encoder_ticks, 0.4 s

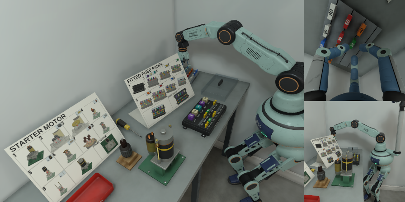R joints 57 53 52 9 69 -22, 347 -556 74, 0 0 -100, 79 -62 0, 26, tips 0 -21 147, 18 10 147, -18 10 146. Torso joints 207. Base. Camera 687 688 774, -5 -80 -60, -99 14 -10
2693,2651,2643,2151,2838,1803,26,0,-21,147,18,10,147,-18,10,146,207,0,0,2048

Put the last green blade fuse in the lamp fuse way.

2692,2656,2648,2152,2828,1802,25,0,-21,147,18,11,147,-18,11,146,207,0,0,2048
